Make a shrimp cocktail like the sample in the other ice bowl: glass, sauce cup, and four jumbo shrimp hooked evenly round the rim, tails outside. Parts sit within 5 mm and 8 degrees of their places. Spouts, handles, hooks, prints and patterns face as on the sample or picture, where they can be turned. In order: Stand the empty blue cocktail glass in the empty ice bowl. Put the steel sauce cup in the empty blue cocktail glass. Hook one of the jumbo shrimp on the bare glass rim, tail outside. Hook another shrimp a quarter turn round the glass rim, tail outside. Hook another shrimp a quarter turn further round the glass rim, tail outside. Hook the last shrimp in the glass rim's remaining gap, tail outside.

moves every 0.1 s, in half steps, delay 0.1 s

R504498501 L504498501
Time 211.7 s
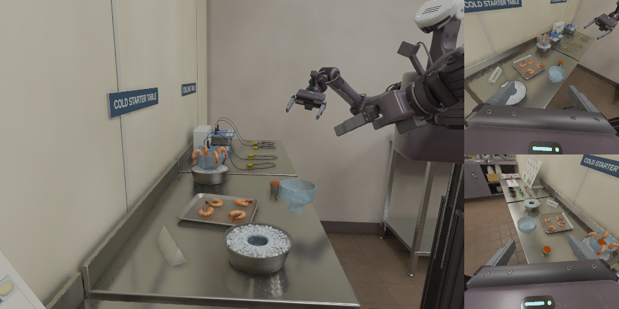C514 R565537547455549426411485544110e658537626 L562528407456550575585497552110e667512374

B503503501
B509510505
B518519510
R494502493 B526528515
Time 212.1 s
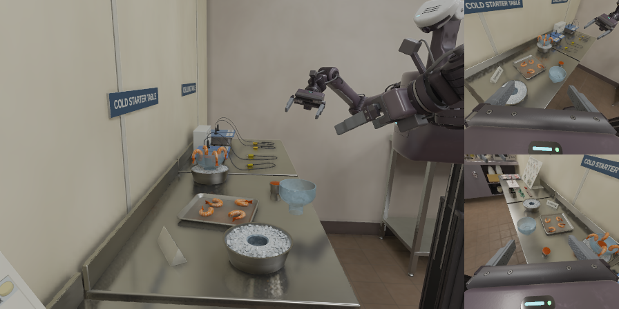C514 R563537545455549425411484543110e655537625 L561527405455550574585498553110e666512373

B533535519
B538541522
B541544524
B542546524
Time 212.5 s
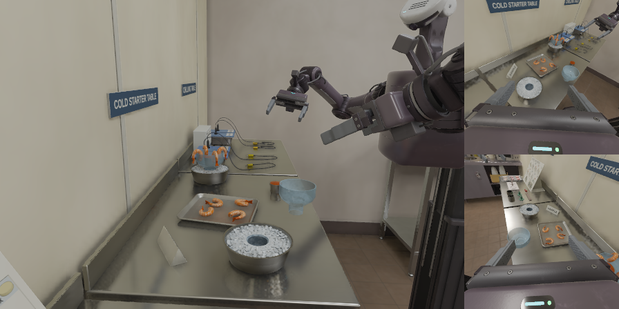C514 R541538524460549423408485537110e631537612 L546528385451550571581497558110e656512362

B541544523
B538541522
B533536520
B527529516
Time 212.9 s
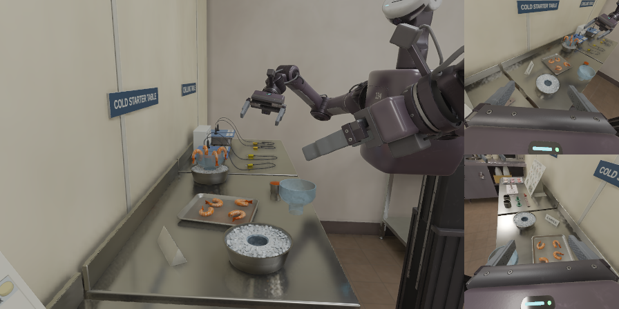C514 R517537500466550420406485531110e601537594 L533528361446550568577497564110e644512346

B519520511
B510511506
hold
hold
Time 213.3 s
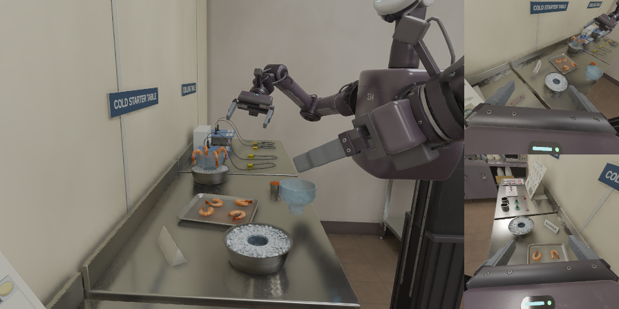C514 R508538489468550419405485528110e587536584 L528528351444550566575497566110e639512338

hold
hold
hold
hold
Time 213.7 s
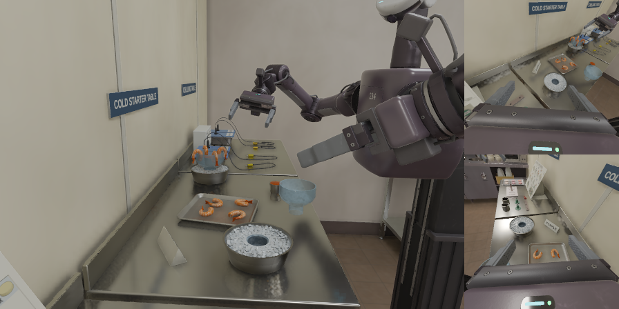C514 R510537491468549419405485528110e587537584 L529527352444550566575497566110e639512338

hold
hold
hold
hold
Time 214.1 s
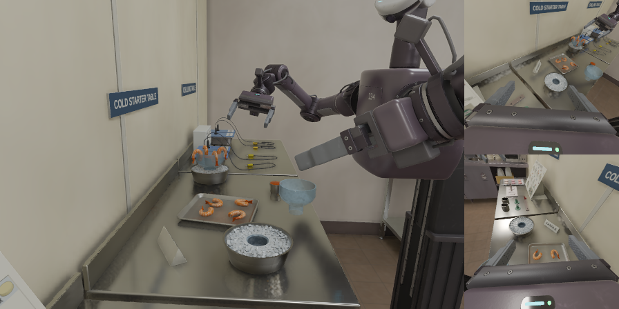C514 R509537490468550419405485528110e586537584 L529528352444550566575497566110e639512338

R502496501 L502496501
R500488500e498488499 L500488500e496488499
R502474501e498474499 L502472501e498472499
R503458503e498464499 L504458501e498462499
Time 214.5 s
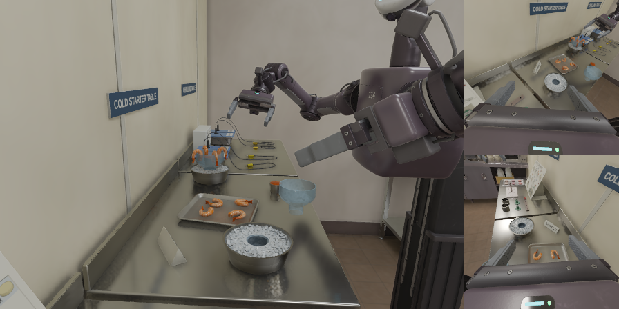C514 R509535490468550419405485528110e586536584 L529526352444550566575497566110e639511337

R506448502e494460498 L506448502e496458499
R504450501e494458498 L503450503e496456499
R502456501e496458499 L501454503e496458499
R501460503e498460499 L501458503e496460499
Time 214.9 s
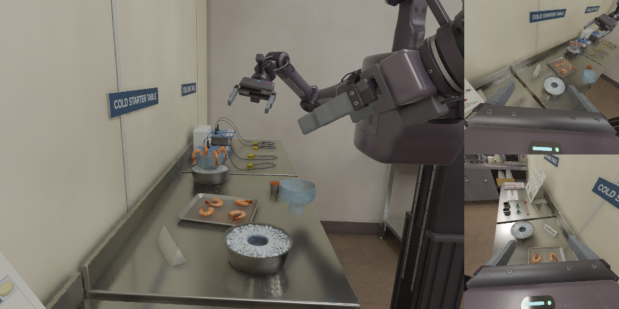C514 R509525490468549419405484528110e586527584 L529515352444550566575497566110e639502337

R503460503e500460500 L502460501e498460499
R504462501e500462500 L504462501e498460499
R504460501e498460499 L504458501e498460499
R504460501e498462499 L504458501e498460499
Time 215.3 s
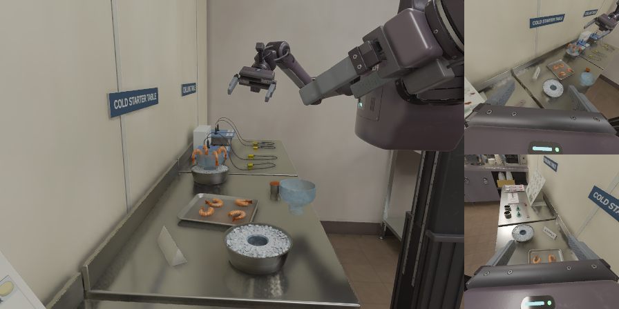C514 R509516490468550419405485528110e586518584 L529507352444550566575497566110e638493337

R503460503e498462499 L504460501e498462499
R501462503e498462499 L501462503e498462499
R502470501e502464501 L501470503e498464499
R504482501e504474500 L504482501e500474500
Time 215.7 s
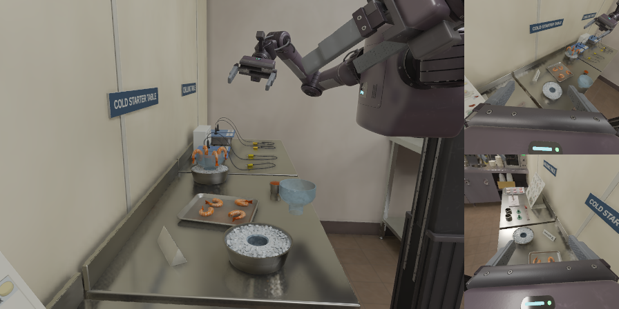C514 R509508490468550419405485528110e586509584 L529498352444550566575497566110e638484337

hold
hold
hold
hold
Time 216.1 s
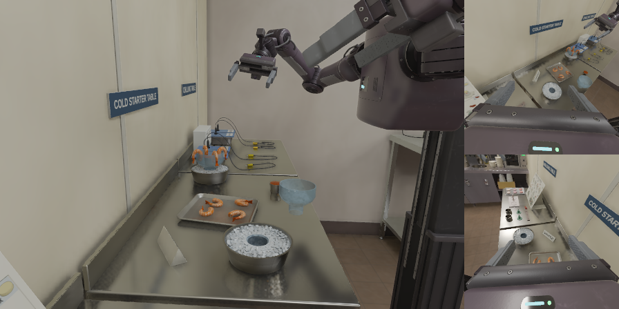C514 R509507490468550419405485528110e587506584 L529497352444550566575497566110e639481338

hold
R505502504500502500460 L504502510499502497460
R507508505501504498460 L507508520499506493460
R509518510504506495460 L509518536498510488460
R511528515507508494500 L511530554496514483460
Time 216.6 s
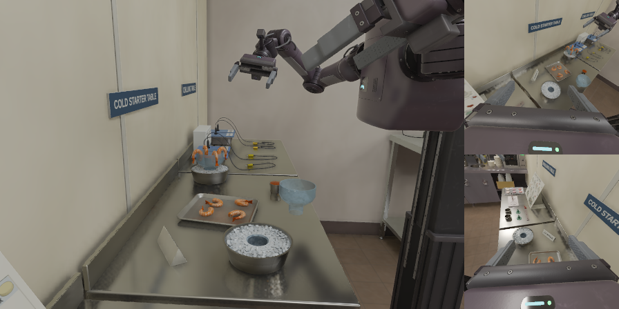C514 R509508490467550420406485529110e588506585 L529498353447552567576495564105e638480337

R515542521507510492500 L513542574496518479460
R520552525508514490460 L514550588494518476460
R524560527509516488500 L515552592494516478469
R525564529509516488500 L516554590495514481500e464514483
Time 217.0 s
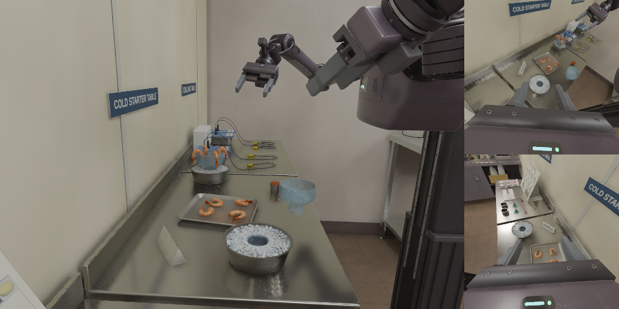C514 R512517494464557426407489536073e594503587 L531507368464561571582485555047e633478335

R527566530508514490500 L514554588496512483500
R527566528508512490500 L513554587495512485500
R527566528508512490500 L513554587494510487500
R525568529508514490500 L510554588494508489500
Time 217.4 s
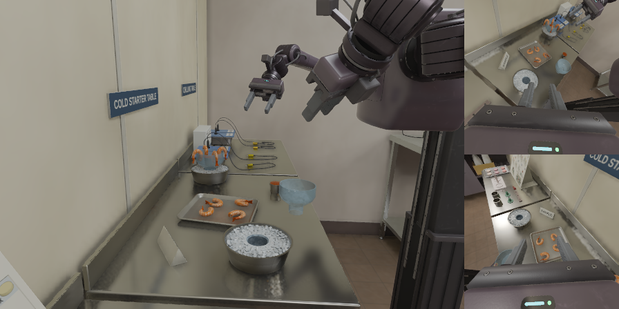C514 R517531500462564434411494545062e605495590 L534520388480567571585475547030e625480332

R525566529507514492500 L510554588493508491500
R525566529507512492500 L510554588492506493500
R527566528507512492500 L509554585493504495500
R527566528508512490500 L509554585493504495500
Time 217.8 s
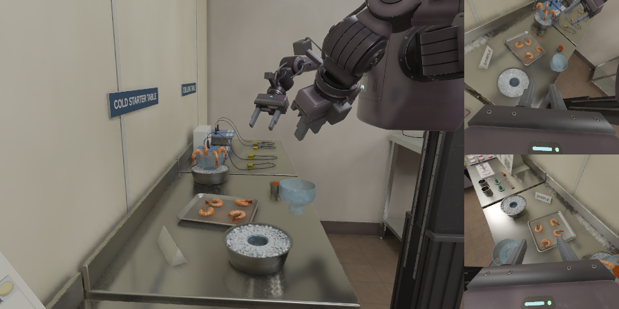C514 R522546507460571442416497554062e611484590 L535532408490572568585471544030e613482328

R527564528508512490500 L510554584493504497500
R526566527508512490500 L509556585494504500500
R526566527507512492500 L507554585493502501500
R527566528507512492500 L507554585492502503500
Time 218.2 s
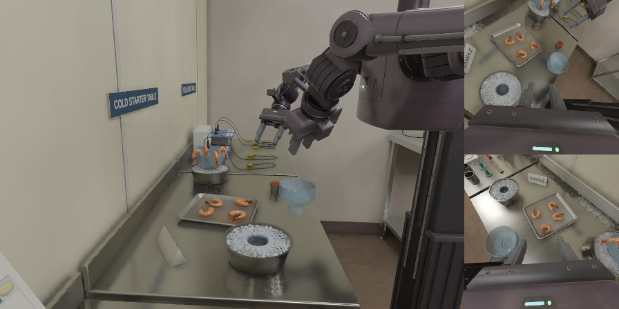C514 R527561513460577450421499561062e612481590 L536545427494576565586471542030e593487328

R527566530508514490500 L507556585491500505500e393548535
R527566528508514490500 L507556585491500507500e393548546
R526562526510514491500 L506554582490500509500e396550560
R524560525510514491500 L504554581490500509500e403552569
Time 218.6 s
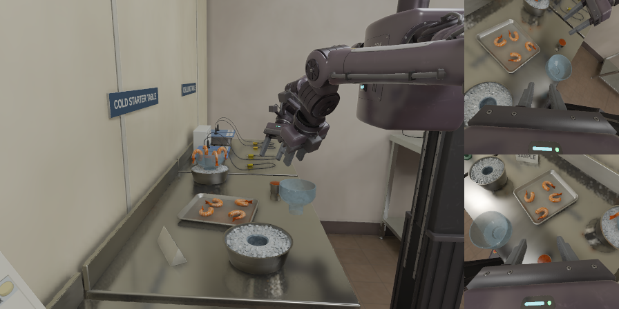C514 R533576519461582459427500569062e611483590 L537558446492580560587476543030e570498335

R525554523508512490500 L504556581491500512500e413552577
R522548522508512490500 L503554579490500513500
R519540518507512492500 L502548570490500515500
R516532515507510494500 L502540559492500514500
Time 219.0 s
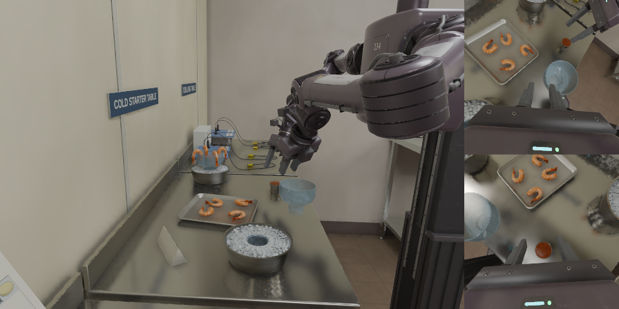C514 R537589524464587468435500576062e611488590 L537570464486583553589487544030e550509352

R512524509504508495500 L503532546493500512500
R511516504504506495500 L504526534494500510500
R507510503503504497500 L502516522497500507500
R504506500 L502508512498500506500
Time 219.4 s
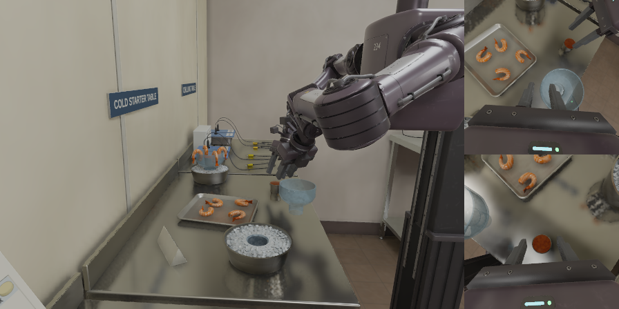C514 R540595527465590474440500580062e610492590 L538578475478585548589498545030e542516367

L503504503
hold
hold
hold
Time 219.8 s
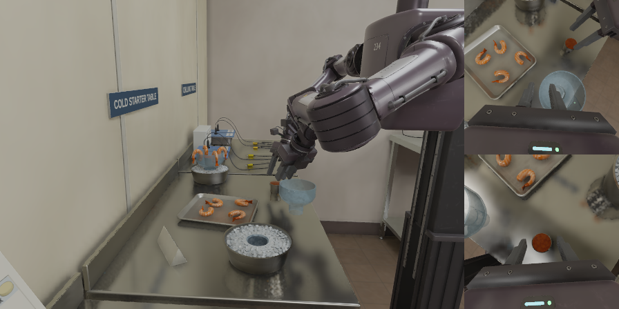C514 R540596527466590474440500580062e610492590 L538580477476585547589500545030e541518370

hold
hold
R503496497 L501498496
L502498494
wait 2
L503498499
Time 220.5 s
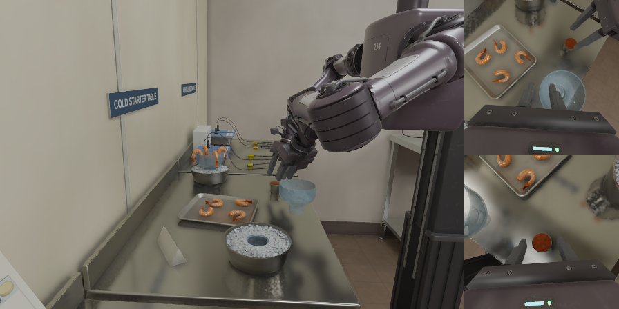C514 R540595527466590474440500580062e610492590 L538579477476585547590500545030e541517369

L503500499
L501510498
L501520498
L501528496
L501532498
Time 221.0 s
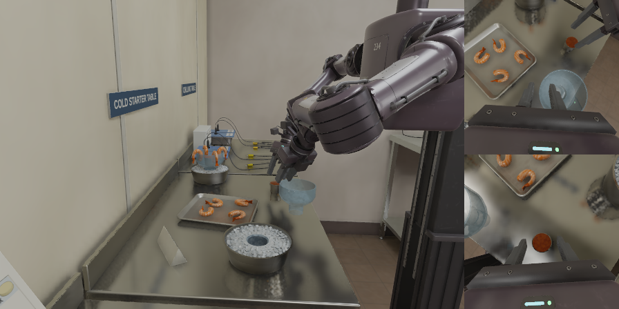C514 R540595527466590474440500580062e610492590 L538582477476585547590500545030e542519369

L501532498
L501526498
L501520498
L503516499502500501470
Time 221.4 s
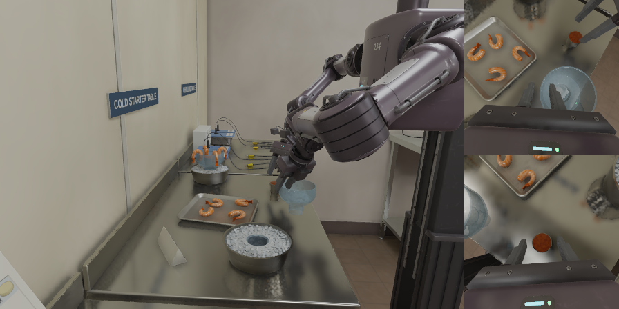C514 R540595527466590474440500580062e610492590 L537589477476585547589500545030e544521368

L503510499
L503504497
L503502497
hold
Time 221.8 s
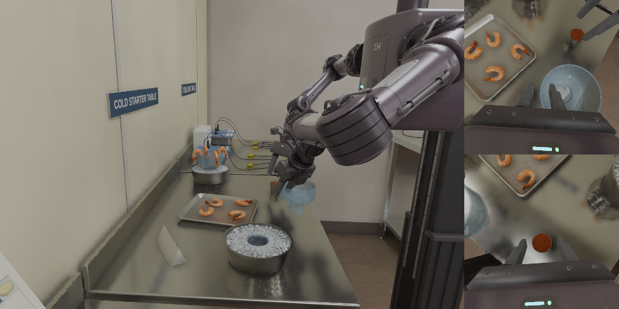C514 R540595527466590474440500580062e610492590 L537591477476585548589500545026e545522368

hold
L501498498
hold
hold
hold
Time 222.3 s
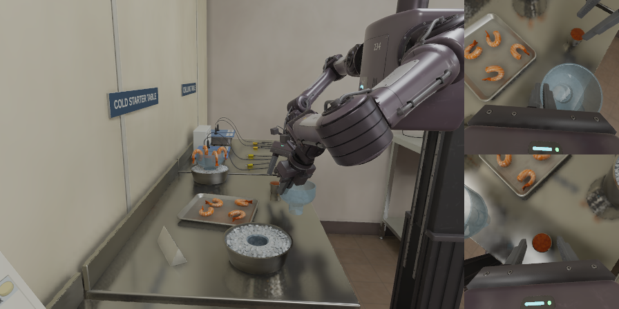C514 R540595527466590474440500580062e610492590 L537591477476585548589500545005e545522368

R503498499501502498500 L503492499
R503498499501504498500 L503482497
R501498498502506501500 L501464496
R501498496502508501500 L499452493501498498500
R503498497500512500500 L489448470501490498500
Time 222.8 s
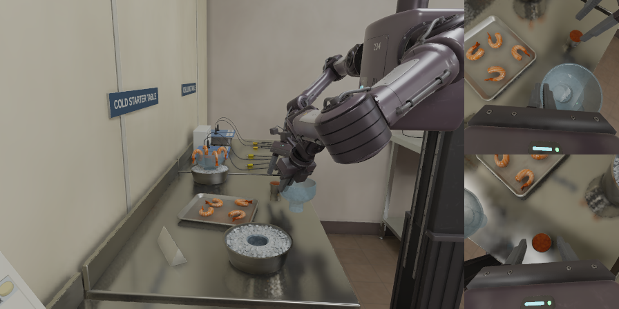C514 R540595528465591476443500582062e610493590 L537588477476585548590500545005e544521368

R503498499500514500500 L478450446500482500500
R501498496500516500500 L468456423500478500500
R501498496500518500500 L463462410500474500500
R501498496500518500500 L460468402500474500500
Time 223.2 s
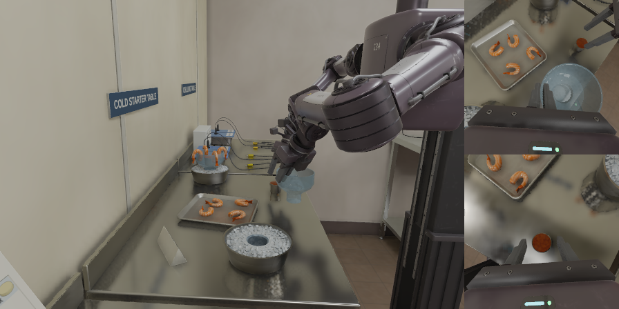C514 R540595527463591479451500587062e610493590 L533577467471585544584500554005e546515360

R501498496500516500500 L460474402500476500500
R503498499502514501500 L461480405500476500500
R503500499502514501500 L461482403500476500500
R503500499500512500500 L460486402500478500500
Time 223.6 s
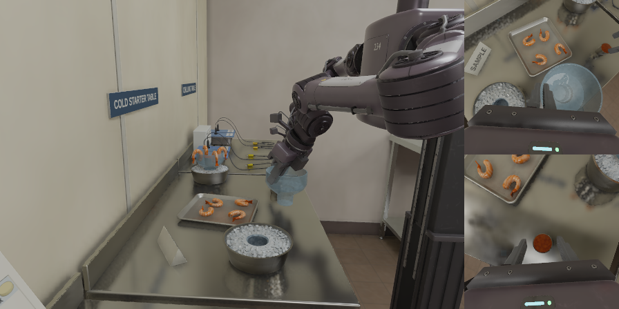C514 R540595527461591485463500593062e610495590 L524572445463585538572500570005e558506344

R502498501500510500500 L460490402500478500500
R502498501500508500500 L460494402500478500500
R501498498500506500500 L461500405502476501500
L466504413502476501500
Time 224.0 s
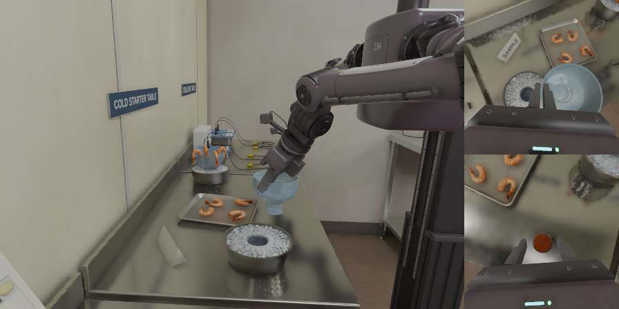C514 R540595527460591488470500595062e610496590 L514570423458585531559500581005e574499334

R502500501 L471508426500480500500
L476510441500482500500
L485512457500484500500
L491510473500488500500
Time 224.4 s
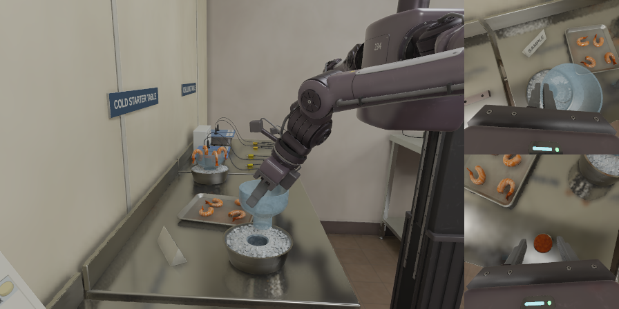C514 R540595527460591488471500596062e610497589 L507572407453585524545500589005e583495330

L498506484500494500500
L500502494
hold
L502496501
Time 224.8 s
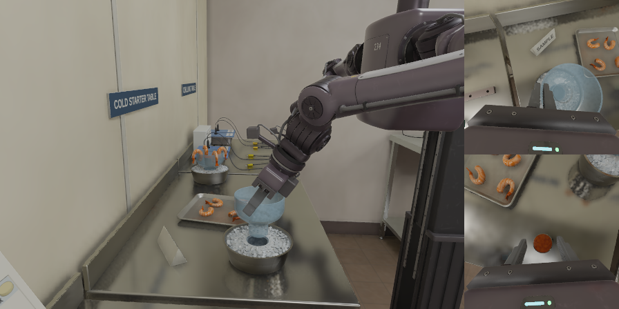C514 R540595527460591488471500596062e610497589 L506574402451585521540500592005e584495330

hold
hold
hold
L503498503
R504500501
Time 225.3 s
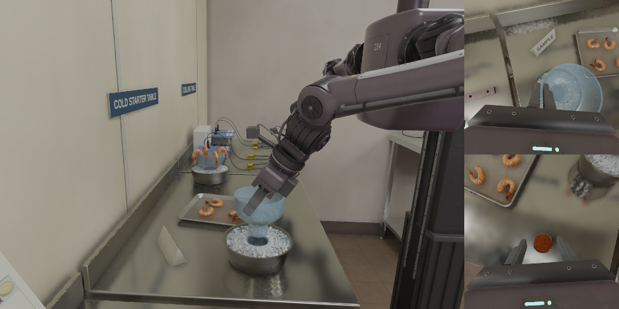C514 R540595527460591488471500596062e610497589 L506574402451585521540500592005e584495330

hold
hold
hold
R502504501 L503506499502498501505
R502512501500502500500 L503518499
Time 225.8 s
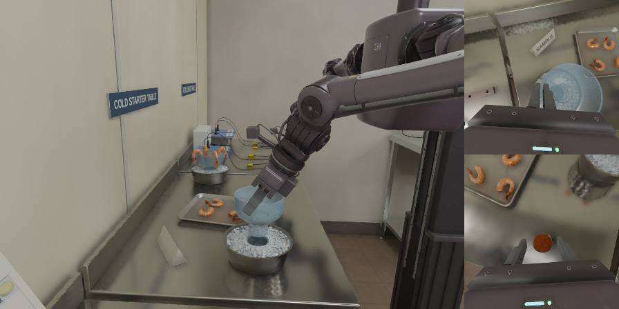C514 R540595527460591488471500596062e610496589 L506574403451585521540500592005e584495330

R502520501499502502500 L504526500
R502524501 L504528501
R502524501 L504528501
R502522501 L504524501
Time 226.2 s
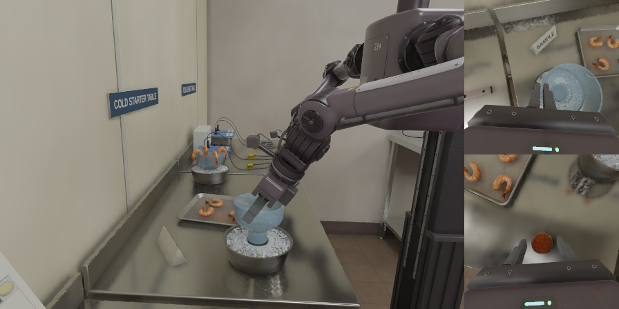C514 R540600527459591488472500596062e610499589 L506579403451585521539500592005e583496330

R502518501 L504518501
R503516499500500500495 L503514499
R503512499 L503506499
R502508501 L502504501502500501519
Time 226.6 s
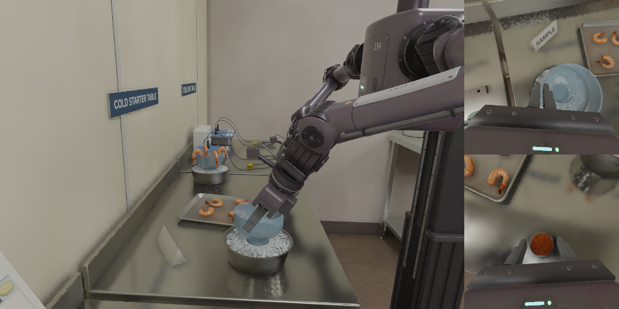C514 R540604527459591488472500596062e610503588 L506584403451585521539500592005e582498331

R502504501500500500495
R503502499
R503502499500500500495 L503500499
hold
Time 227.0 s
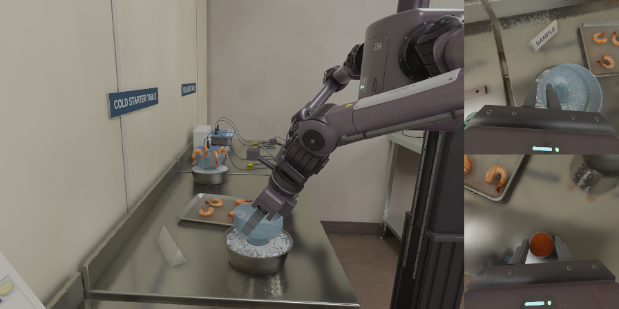C514 R540606527459591488472500596052e610504588 L506585403451584521539500592024e582498331

R502500501500500500495
hold
R502500501500500500495
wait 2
R502490501 L502494501
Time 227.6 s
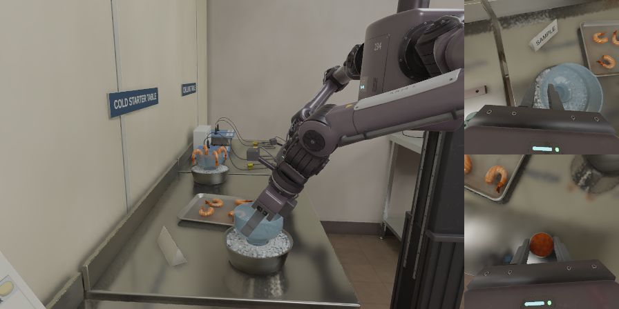C514 R540606527459591488472500596047e611504588 L506585403451584522539500592024e582498331

R503476499 L502490501
R494458487497500501500 L503484499
R484444474493498501500 L503480499
R471442449487496501500 L503472499
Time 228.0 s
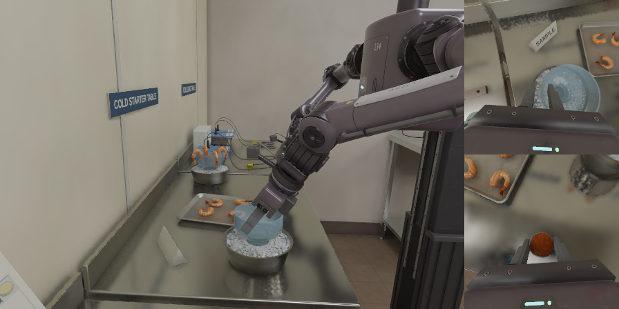C514 R539601526459591488472501596047e610501589 L506583403451584522539500592024e583497330

R459442430482494501500 L500466500
R455444419482492501500 L493462501501502498500
R455444418483490500500 L484460502504502495500
R459444415483488500500 L469466503507502494500e479496504
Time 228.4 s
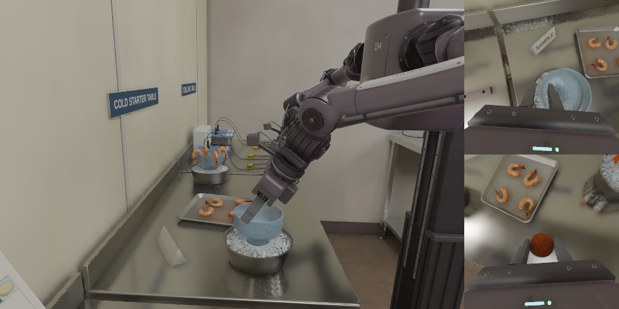C514 R531588513459588476468511594047e606509587 L505576403451585522540499592024e583496330

R461446415485488500500 L455476504509502493500e465498512
R463448414487486501500 L444484506509504493500e457510517
R467448411488484502500 L438490503509504493500e453514520
R469448410488482502500 L438496503509504493500
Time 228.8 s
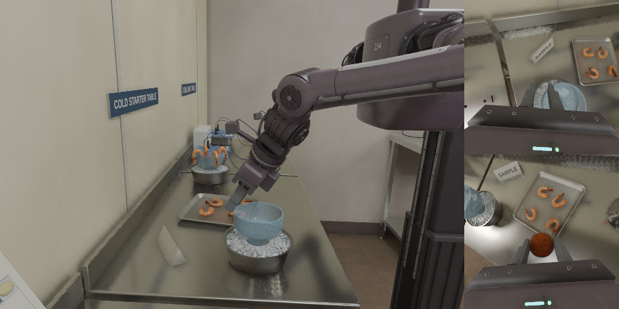C514 R522576494462584462459522589047e594524579 L495570404456585528542492591024e577496332

R472450409488482502500 L438496503509504495500
R474454408490480503500e416516445 L440496504507502494500
R477456407492478503500e411494447 L445498504507502494500
R481458406495476502500e413486443 L450498506506502496500
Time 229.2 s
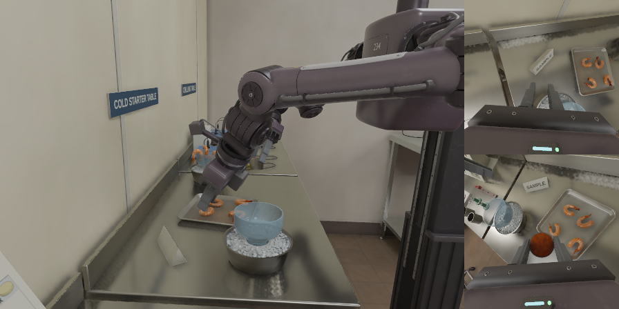C514 R515566473468580450447528580047e576531567 L481570404462586535543483589024e568498336

R485462403497474503500e415476442 L457496504506502496500
R488470400498472506500e423476435 L466496504506502496500
R493476398500470506500e426472432 L471498503506502496500
R499486400504468506500e431466429 L477498504505502498500
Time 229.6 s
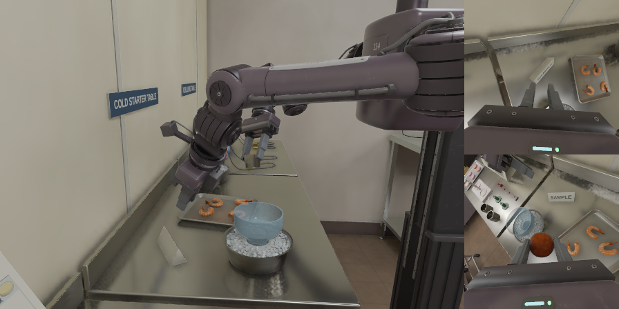C514 R511558451477579443431529567047e558526554 L471570405466585540544477587024e560500341

R502496408508466507500e440470420 L483496504503502497500
R506508416511468511500e454478417 L490494503
R511518425513470512500 L497496503
R513526436515470510500 L501498503502500501500
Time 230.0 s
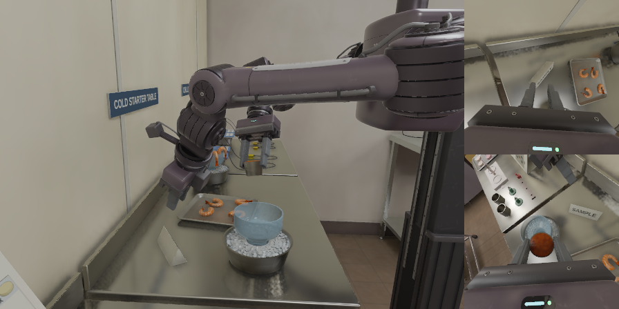C514 R510558430487581443415521549047e545520537 L466570405468585543545473585024e556500344

R512534449517472511500
R509534461517478511500
R507530471517482511500
R508526480513486510500
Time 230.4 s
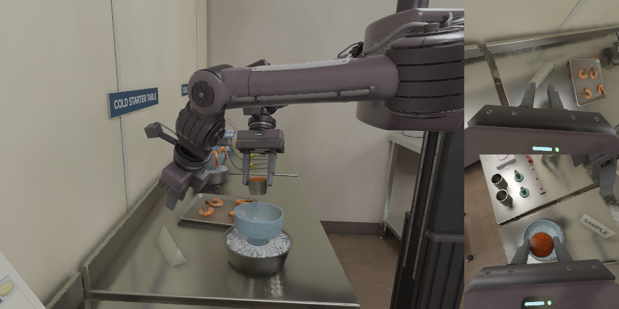C514 R512565417491587451406509532047e540516521 L466570405468584544545473585024e556500344

R505520487510490508500
R505512493509494506500
R503506497
R504502500502498501500
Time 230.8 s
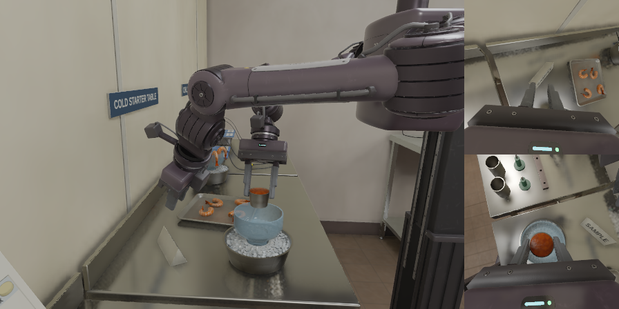C514 R513570414490590458403500525047e538514514 L466570405468584544545473585024e556500344

hold
hold
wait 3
R503496503 L503496503
hold
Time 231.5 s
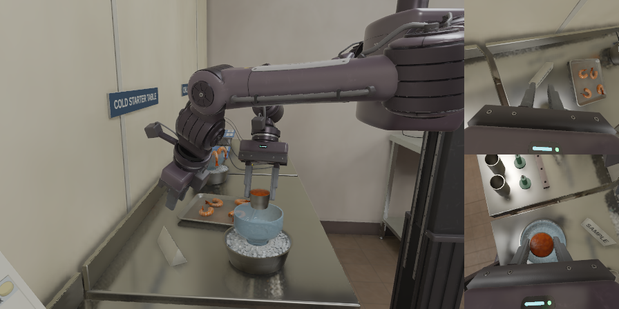C514 R513571413490591459403500524047e538513513 L466570405468584544545473585024e556500344

hold
hold
R503510503
R502522505 L504498501
